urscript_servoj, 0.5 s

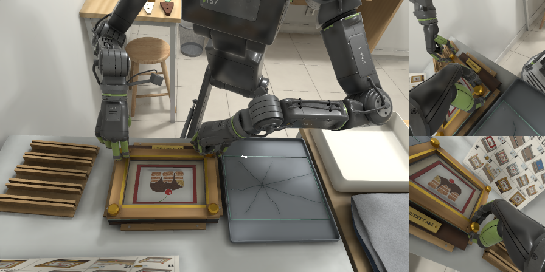R joints 23 29 -35 112 28 -77 17, 463 -122 858, -1 -1 -100, 90 44 -1, 25, tips 16 27 124, 24 66 125, 7 67 125, -10 40 58, -22 40 53. L joints 32 42 -50 114 70 -68 -32, 364 89 857, 0 0 -100, -11 99 0, 29, tips 15 -25 124, 23 -70 125, 7 -69 125, -10 -40 62, -21 -39 58. Torso joints 458. Base. Camera 829 209 1452, -64 -20 -75, -39 92 9
servoj([0.4021, 0.5035, -0.6044, 1.9557, 0.4888, -1.3406, 0.2931]) # right
rq_move(189) # right
set_thumb([0.016, 0.027, 0.124]) # right
set_index([0.024, 0.066, 0.125]) # right
set_middle([0.007, 0.067, 0.125]) # right
set_ring([-0.010, 0.040, 0.058]) # right
set_little([-0.022, 0.040, 0.053]) # right
servoj([0.5607, 0.7304, -0.8734, 1.9950, 1.2256, -1.1853, -0.5563]) # left
rq_move(179) # left
set_thumb([0.015, -0.025, 0.124]) # left
set_index([0.023, -0.070, 0.125]) # left
set_middle([0.007, -0.069, 0.125]) # left
set_ring([-0.010, -0.040, 0.062]) # left
set_little([-0.021, -0.039, 0.058]) # left
set_torso([0.458])
set_base([0.000, 0.000, 0.0000])

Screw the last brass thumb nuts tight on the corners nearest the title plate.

servoj([0.7052, 0.5491, -0.7363, 1.5186, 1.3736, -1.3986, -0.9989]) # right
rq_move(198) # right
set_thumb([0.015, 0.030, 0.124]) # right
set_index([0.024, 0.068, 0.125]) # right
set_middle([0.007, 0.064, 0.125]) # right
set_ring([-0.010, 0.040, 0.066]) # right
set_little([-0.021, 0.039, 0.059]) # right
servoj([0.2084, 0.4887, -0.7271, 2.2690, 0.1895, -1.4940, 0.5911]) # left
rq_move(219) # left
set_thumb([0.015, -0.028, 0.124]) # left
set_index([0.024, -0.061, 0.126]) # left
set_middle([0.007, -0.066, 0.125]) # left
set_ring([-0.010, -0.040, 0.065]) # left
set_base([0.000, 0.000, -0.0009])
